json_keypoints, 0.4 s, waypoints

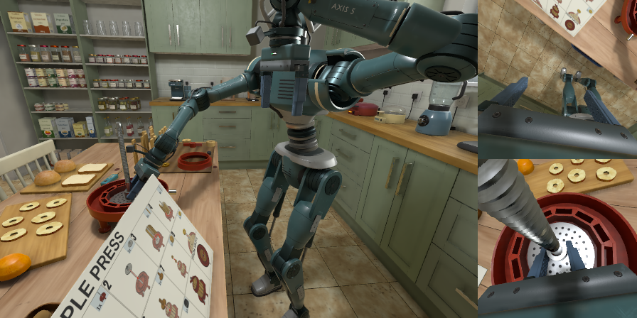R 667 -62 87, 66 9 -75, 12 -99 0, 33. L 328 306 420, 0 0 -100, 0 -100 0, 110. Base. Camera 644 739 490, -42 -84 -35, -90 44 2
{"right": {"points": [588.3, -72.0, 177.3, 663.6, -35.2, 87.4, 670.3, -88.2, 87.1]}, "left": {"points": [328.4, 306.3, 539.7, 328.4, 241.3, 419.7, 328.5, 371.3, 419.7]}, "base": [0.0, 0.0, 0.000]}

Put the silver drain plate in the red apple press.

{"right": {"points": [589.0, -72.9, 177.8, 662.6, -27.7, 87.7, 671.2, -95.6, 86.7]}, "left": {"points": [328.6, 306.6, 539.7, 328.6, 241.6, 419.7, 328.7, 371.6, 419.7]}, "base": [0.1, 0.2, 0.000]}
